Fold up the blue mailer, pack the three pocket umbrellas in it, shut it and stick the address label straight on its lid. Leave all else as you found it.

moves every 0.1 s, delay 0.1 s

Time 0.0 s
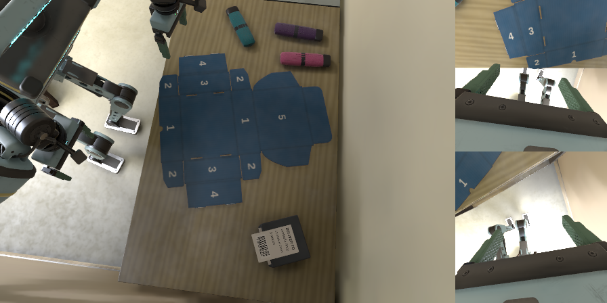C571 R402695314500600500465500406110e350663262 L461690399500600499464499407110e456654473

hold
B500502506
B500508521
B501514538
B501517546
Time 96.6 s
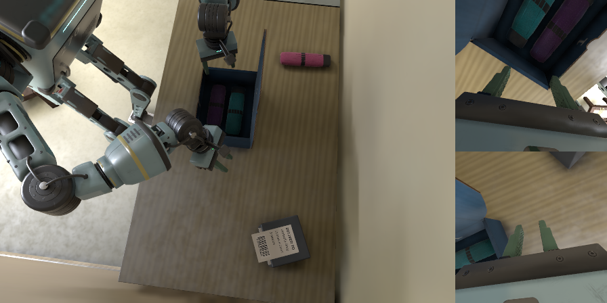C571 R498722316547586483467500406030e406665285 L493722402507600495406505468078e492669484

L508500555498483498500e484495555
L508500554498482498500e481492552
L510500550498482499500
L519500539498483499500
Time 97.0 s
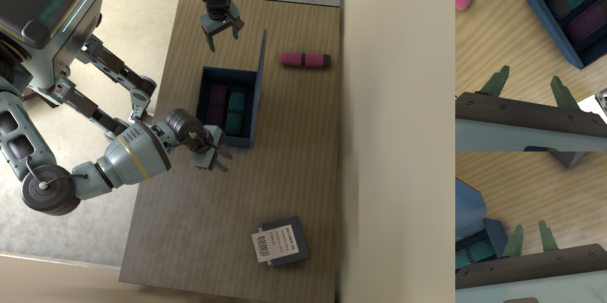C571 R497722316547586483467500406030e406665285 L496722425511599494418506444078e484667507

L530500526498483498500
L542502510498482498500
L551502498498482498500
L555502493498482497500
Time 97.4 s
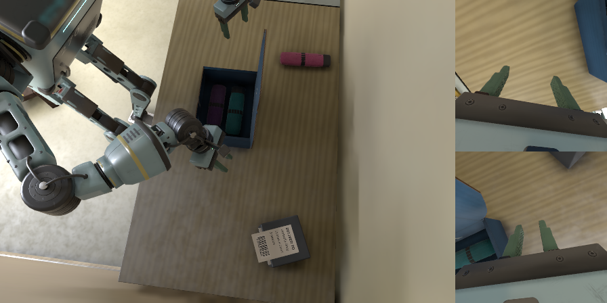C571 R497722316547586483467500406030e406665285 L511722434515599494436505424078e482667509

L555502492498482497500e513500476
L555501491498482497500
L555501490498483497500
L553502484497483497500
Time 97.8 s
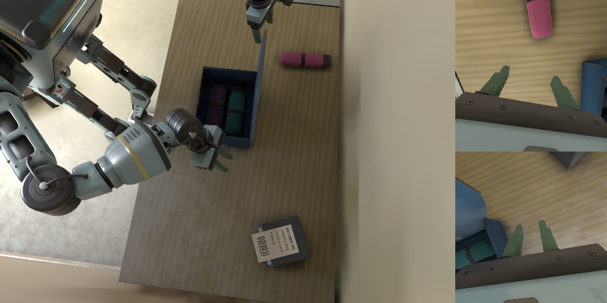C571 R497722316547586483467500406030e406665285 L535722431520598495459504409078e488668498

L550503478497482497500
L546504474498483497500e513501449
L542504473498484497500e510498447
L528502480499490497500
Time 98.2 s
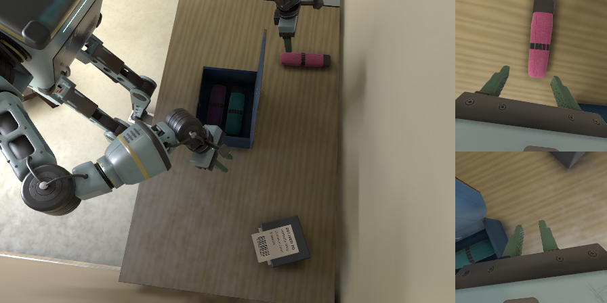C571 R498722316547586483467500406030e406665285 L556724422523597497484501401078e493669477

L510501491500496498500
L502499498
hold
L500501499
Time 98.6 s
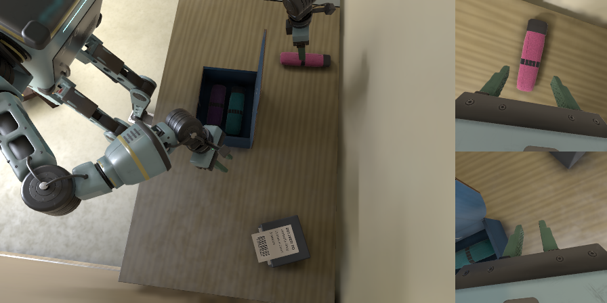C571 R497722316547586483467500406030e406665285 L561725418525597498491501400078e493669473

L505510499
L511520500
L514527500500499500500
L514528500
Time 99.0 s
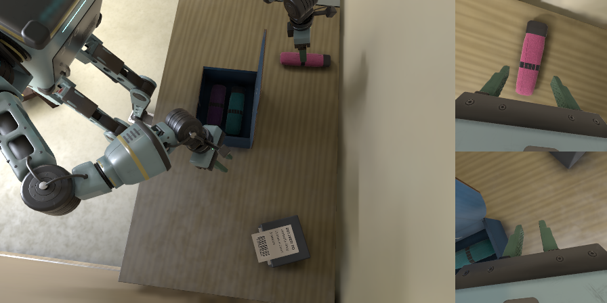C571 R497722316547586483467500406030e406665285 L564730418525597498491501400078e493672468

L510528500
L504528500
L500522500
L499514500
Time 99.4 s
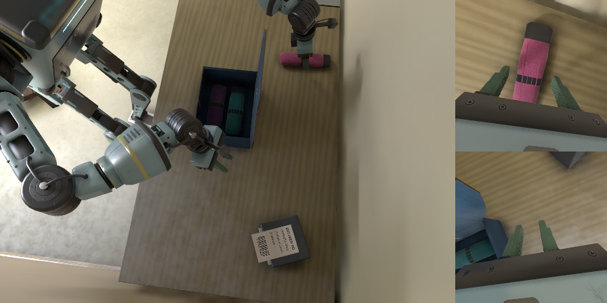C571 R497722316547586483467500406030e406665285 L568743418525597499491501400078e491677462

L500506500
L500503500
hold
L500501500500500500464
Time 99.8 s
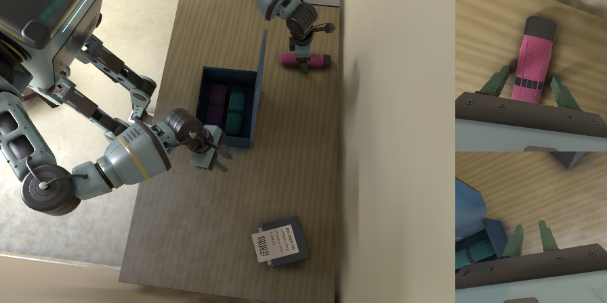C571 R497722316547586483467500406030e406665285 L568745418526597498491501400078e491678461

hold
hold
hold
hold
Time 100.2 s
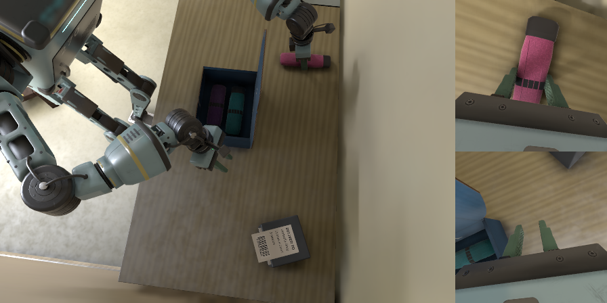C571 R497722316547586483467500406030e406665285 L567745418526597498491500400049e491678461

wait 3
L500499501
L501494501
L501485500
L500472499
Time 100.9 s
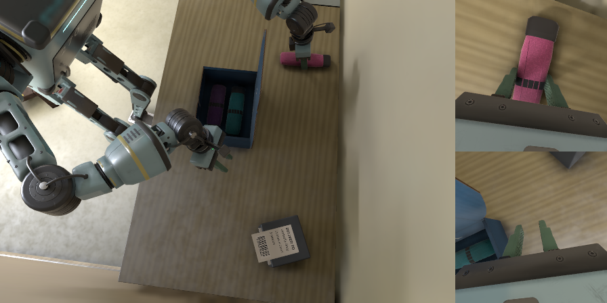C571 R498722316547586483467500406030e406665285 L568744418526597499491501400049e492677462

L500469499
L500480499
hold
hold
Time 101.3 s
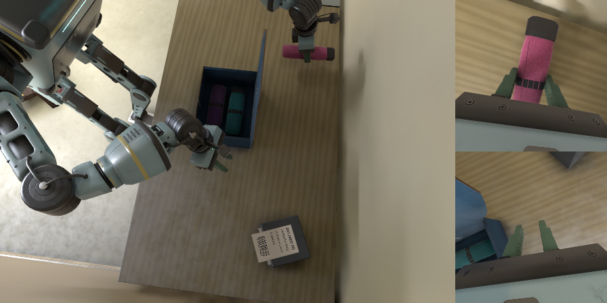C571 R497722316547586483467500406030e406665285 L567734418526597498491501400049e492674464

hold
L489496510500506500500e501496527
L477493521500511500500
L470491528500514501500
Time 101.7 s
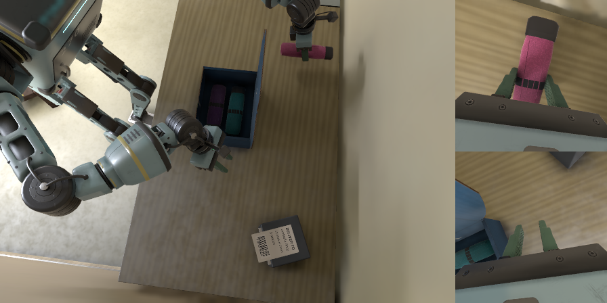C571 R498722316547587483467500406030e406665285 L563732422526596497483501401049e492672475

L464490527500517501500
L458489525500519501500
L453489519499520501500
L449490513499520501500e483492543
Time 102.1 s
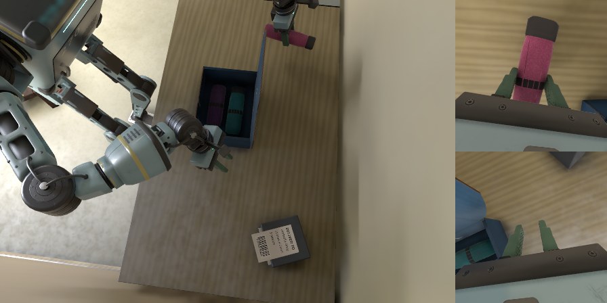C571 R498722316547586483467500406030e406665285 L546728433524596490458501409049e487671499

L447490509500520501500e483490537
L448490505500520501500e484492531
L449491500500520501500e487494523
L453492492500520501500
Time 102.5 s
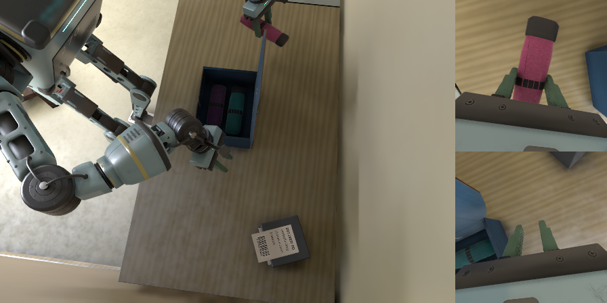C571 R497722316547586483467500406030e406665285 L524724435520597483433501426049e480668513

L458495478500520501500
L463498466500520501500
L468498458500520501500
L474498454500520500500
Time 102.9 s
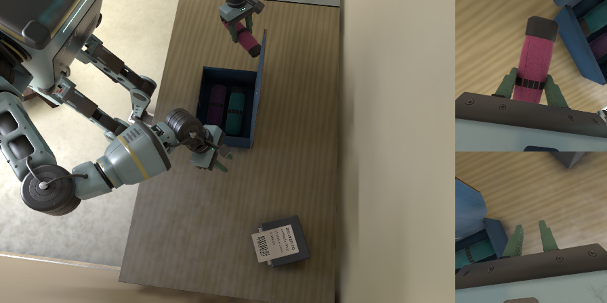C571 R498722316547586483467500406030e406665285 L507722422513597478414500449049e483669508

L482499451500520500500e519502460
L489499449500520500500
L491499447500519500500
L492500447500519500500
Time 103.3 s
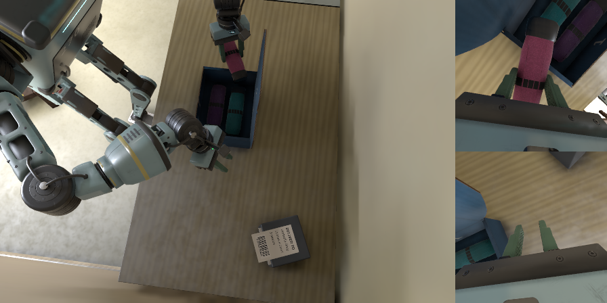C571 R498722316547586483467499406030e406665285 L501722400506597476403500476049e490671489

L493499447500520500500
L493501448499519500500
L493505451499518500500e503500453
L494514458500516500500e499504458
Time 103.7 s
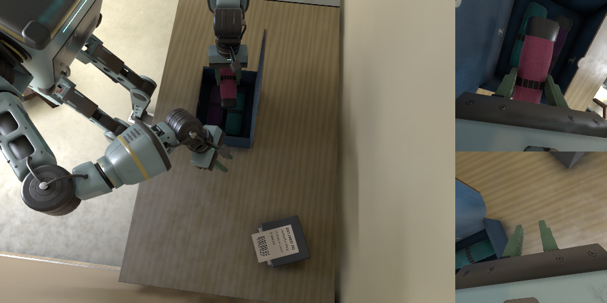C571 R498722316547586483467500406030e406665285 L498723378498597475400500505049e493672467

L496528472500509500500e496513471
L498538484
L500532495
L500519499499500499512
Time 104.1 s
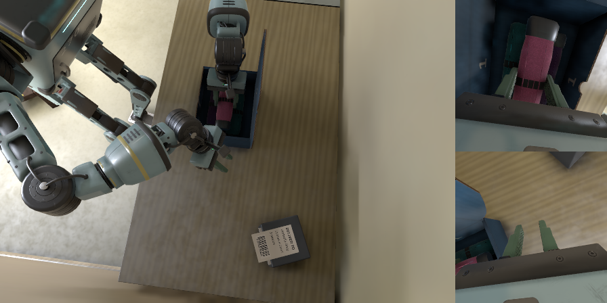C571 R498722316547586483467500406030e406665285 L497736369496597475401499513049e491678458

L500509500
L500505501500500500500
hold
hold
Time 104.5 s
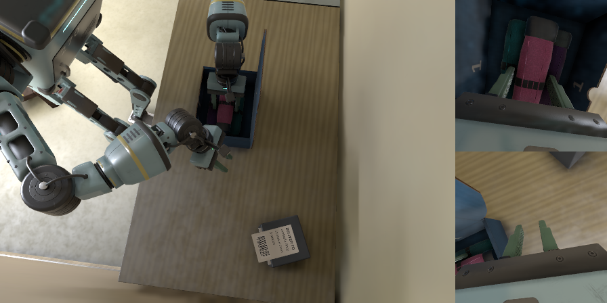C571 R497722316547586483467500406030e406665285 L497738369496597475401500514061e490680458

L501486505
L501471509
L502462510
L501466509e505481508
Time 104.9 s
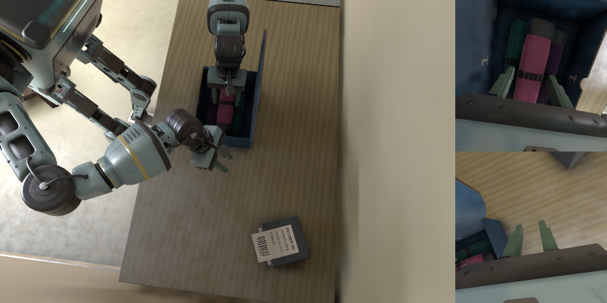C571 R498722316547586483467500406030e406665285 L497728372497597475401500514061e492675462

L501479505
hold
L500500500
hold
hold
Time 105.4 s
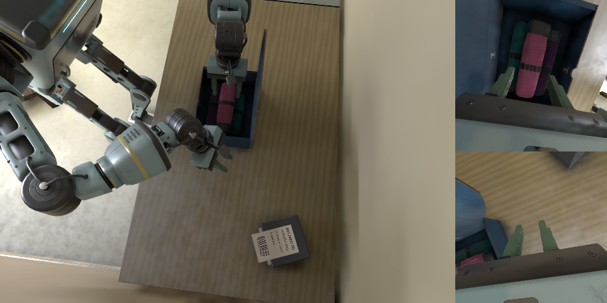C571 R497722316547586483467500406030e406665285 L497723373496597475401500514061e493672463

R500500498 B500500501
R499500496500501500500 B499499504
R498500495500502500500 L500500500 B497498507
R497500493500502500500 B496497509
R496500491500502500500 B496496512
